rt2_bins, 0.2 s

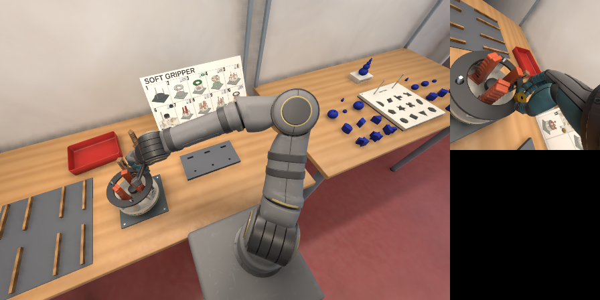R 396 262 133, 2 3 -100, 80 60 3, 18, tips 13 24 104, 20 54 105, 6 54 106. Base. Camera 7 131 662, 55 -23 -80, -38 -93 0

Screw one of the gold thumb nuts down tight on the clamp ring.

0 128 128 128 128 128 113 245 128 128 128 128 128 128 128 128 128 128 128 128
